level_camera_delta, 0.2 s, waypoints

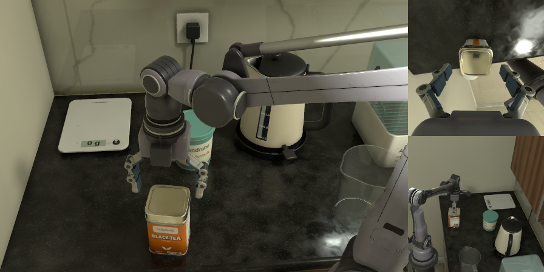R -59 574 546, 0 100 0, 99 0 -11, 100. Camera 714, 1 63 77, 100 -1 0

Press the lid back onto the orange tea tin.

R499450500499500500500
